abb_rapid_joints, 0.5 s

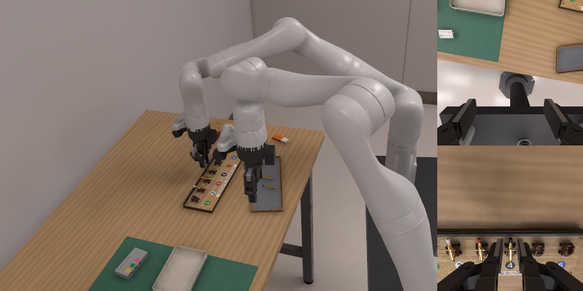R joints -1 55 -21 55 18 73 153, 690 -253 65, 0 0 -100, -18 -98 0, 20. L joints 14 24 -28 78 11 81 139, 452 85 253, 0 0 -100, 0 -100 0, 85. Camera 246 1045 1093, 23 -78 -58, -97 -20 -12
T_ROB_R: MoveAbsJ [-1.4,55.4,-21.2,54.8,18.2,72.7,152.7], vmax, fine, tool0;
T_ROB_R: g_MoveTo 20.0;
T_ROB_L: MoveAbsJ [14.1,23.8,-27.5,78.2,10.9,80.6,138.6], vmax, fine, tool0;
T_ROB_L: g_MoveTo 85.4;

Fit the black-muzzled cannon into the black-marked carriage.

T_ROB_R: MoveAbsJ [-1.9,50.5,-22.2,54.7,17.4,77.6,152.9], vmax, fine, tool0;
